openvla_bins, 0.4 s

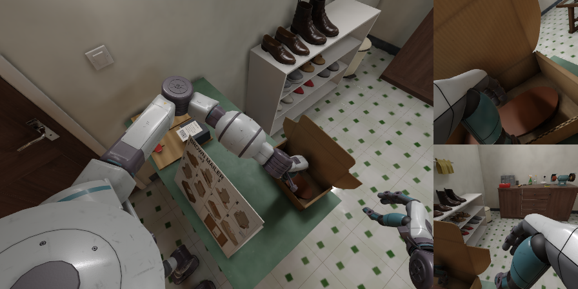R 519 195 662, -18 -2 98, 83 -53 14, 50, tips 21 23 153, 30 93 154, 6 93 154. L 343 138 936, 8 51 86, -85 49 -21, 81, tips 22 -8 154, 30 -109 155, 6 -108 154. Base. Camera 1735, -7 -50 -86

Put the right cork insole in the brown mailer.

128 128 128 128 128 128 106 128 128 128 128 128 128 128 128 128 121 106 87 128 128 128 130 127 115 127 127 136 128 128 134 128 128 128 128
